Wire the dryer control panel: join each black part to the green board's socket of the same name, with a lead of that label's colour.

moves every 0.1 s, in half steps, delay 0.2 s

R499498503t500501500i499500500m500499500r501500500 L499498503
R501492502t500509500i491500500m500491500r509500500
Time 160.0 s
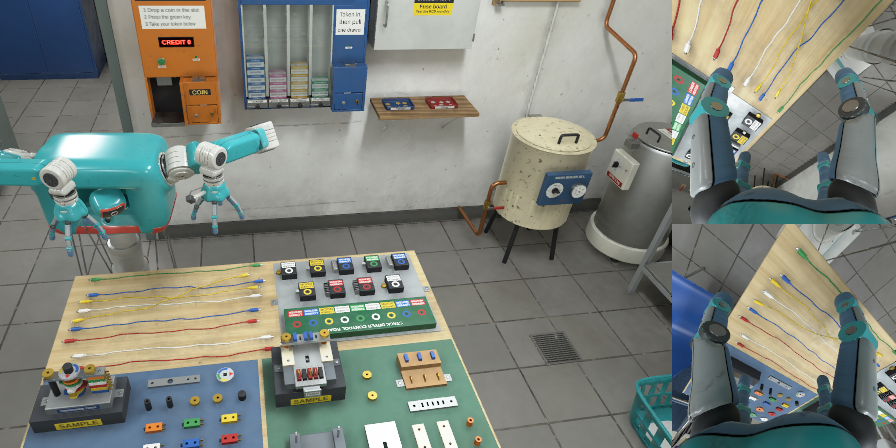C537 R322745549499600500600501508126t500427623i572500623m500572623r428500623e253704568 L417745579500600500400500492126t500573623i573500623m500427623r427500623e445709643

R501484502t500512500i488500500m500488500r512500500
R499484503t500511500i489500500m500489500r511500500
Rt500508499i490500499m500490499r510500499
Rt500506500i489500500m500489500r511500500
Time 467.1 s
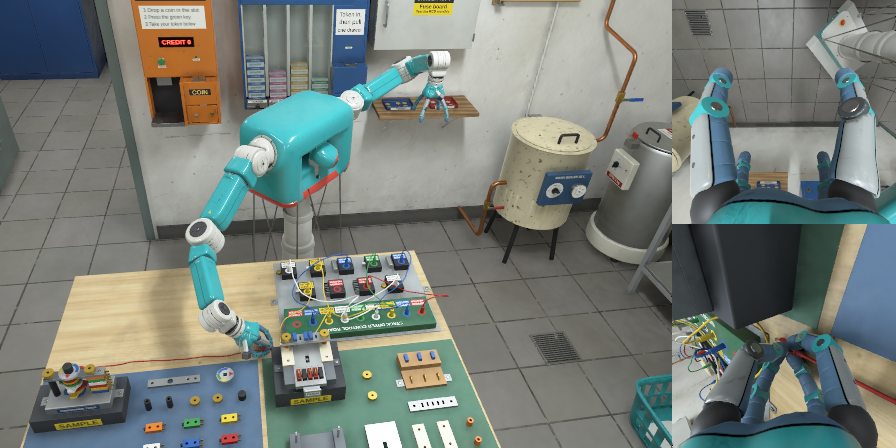C537 R460812509564575516431547555002t500497620i513500621m500513621r495500622e408758569 L600725736500600500442500419126t500573623i573500623m500427623r427500623e579704796

hold
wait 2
R498498501 L500492500
R498486501e499490503 L500480500e500486500
R498472501i462500462e502480503 L497468499e498470501
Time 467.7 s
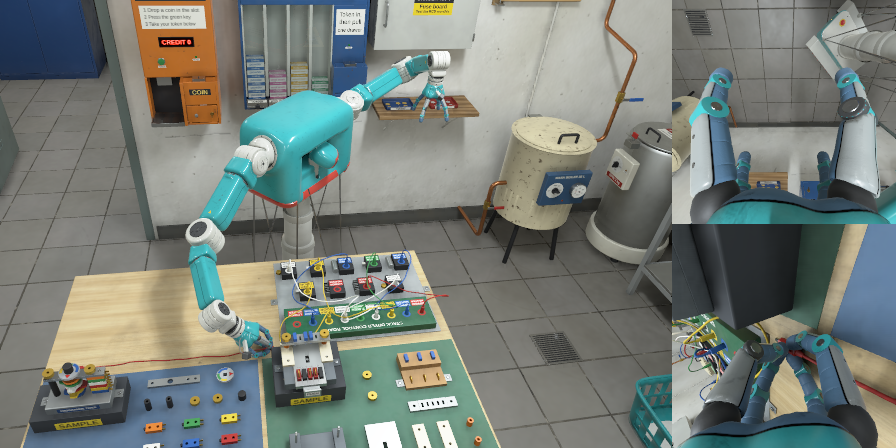C537 R460811509564575516431547555002t500498620i513500621m500513621r495500622e408758569 L601725736500600500442500419126t500573623i573500623m500427623r427500623e579704796

R498458501t500523480i465500469m500466470r536500462e502472503 L498458501e500464500
R498452501t500519485i470500477m500471478r532500471e500468504 L498454501e502464499
R500452500e499468503 L500454500e500460500
R500460500e502470503 L500462500e498464501
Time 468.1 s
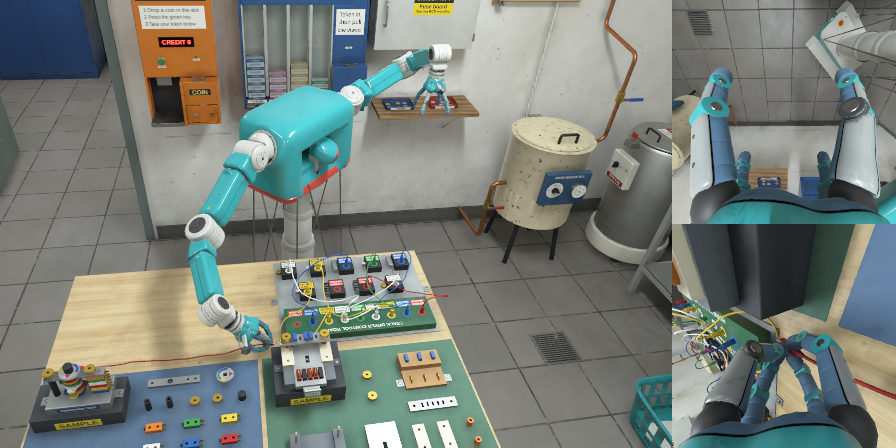C537 R460803509563576516431546555002t500498620i513500621m500513621r495500622e408752570 L600716736500600500442500419126t500573623i573500623m500427623r427500623e579697796

R498466501e504470503 L498466501e501468502
R499462503e504468503 L498464501e501466502
R500458500e502464503 L498458501e498460501
R500460500e501466502 L498460501e498462501
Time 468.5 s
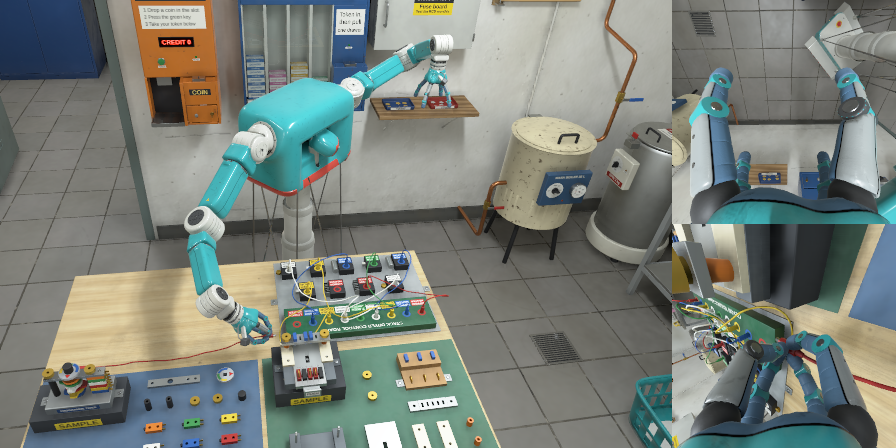C537 R460795510563576516431546555002t500497620i513500621m500513621r495500622e408745570 L600708736500600500442500419126t500573623i573500623m500427623r427500623e579689796

R498462501e501470502 L498462501e500466500
R498464501e504470503 L500464500e500466500
R500462500e504468503 L500462500e500464500
R500462500e503468501 L498462501e500464500
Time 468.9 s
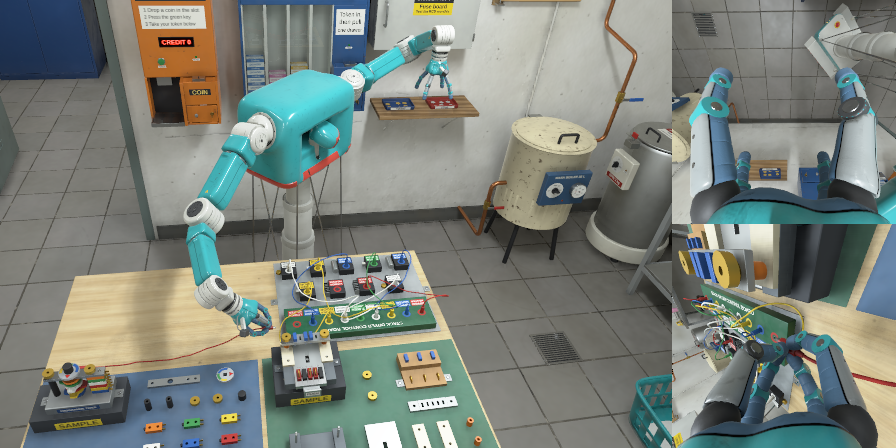C537 R460787509563576516431546555002t500497620i513500621m500513621r495500622e409738570 L600700736500600500442500419126t500573623i573500623m500427623r427500623e579680795

R498462501e501468502 L498462501e499464503
R498462501e502468503 L499462503e501466502
R498462501e504468503 L499462503e501464502
R500460500e504468503 L500462500e500464500
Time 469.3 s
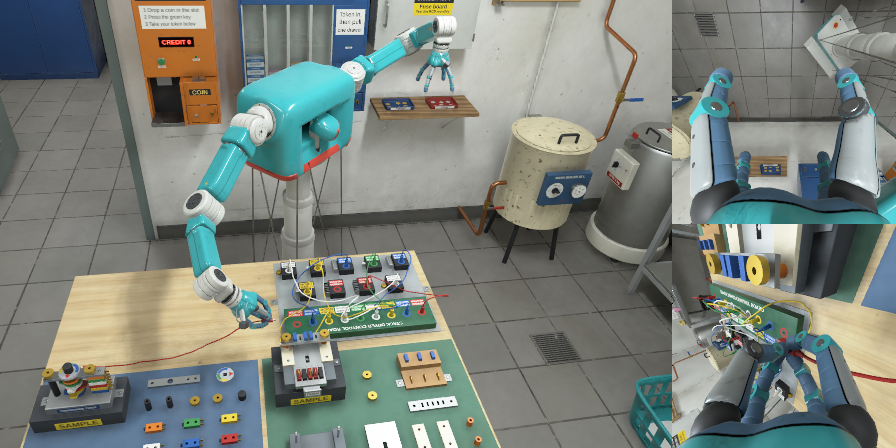C537 R460779509563576516431546555002t500497620i513500621m500513621r495500622e409730571 L600692736500600500442500419126t500573623i573500623m500427623r427500623e579672796

R500464500e504470503 L500464500e500466500
R498468501e504472503 L498466501e501468502
R498474501e508474502 L498474501e497468504
R498484501e508486502 L498484501e497478504
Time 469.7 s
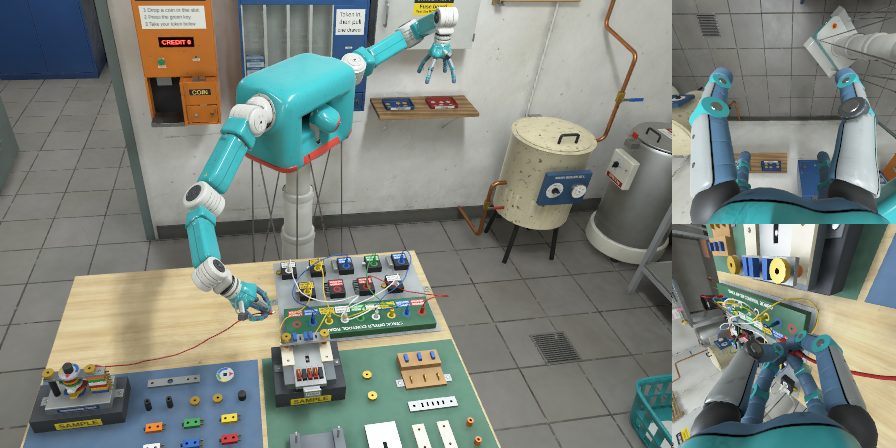C537 R460771509563576516431546555002t500497620i513500621m500513621r495500622e410724571 L601684736500600500442500419126t500573623i573500623m500427623r427500623e579665796

Re506498503
hold
hold
R502494503
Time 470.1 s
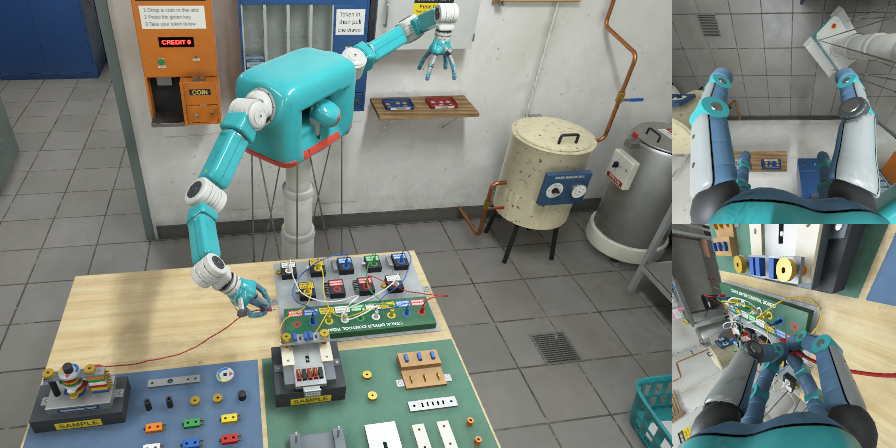C537 R460770509563576516431546555002t500497620i513500621m500513621r495500622e412722571 L600683736500600500442500419126t500573623i573500623m500427623r427500623e578662796

R515484519
R530476538498498501500
R546478557485488506500
R558484571473476513500
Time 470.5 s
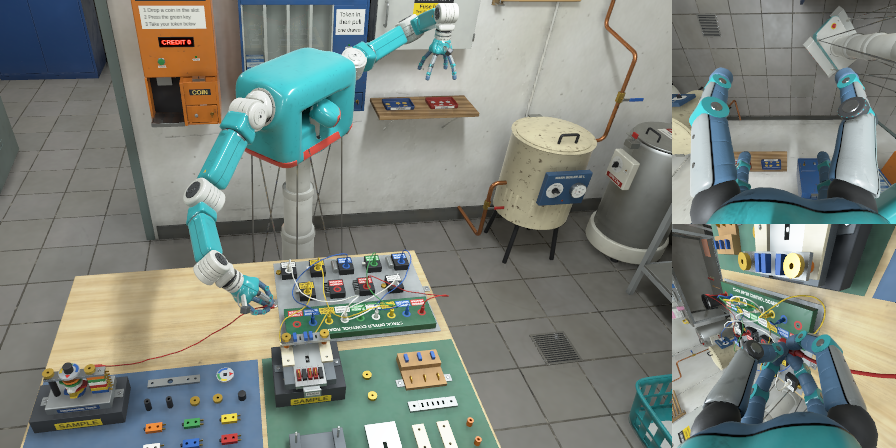C537 R464768513563576516430546554002t500497620i513500621m500513621r495500622e408724574 L600682736500600500442500419126t500573623i573500623m500427623r427500623e578662796

R560490574466468517500r532500470
R554494568460464518500 L500498500
R549498564458462519500
R548498561458462519500
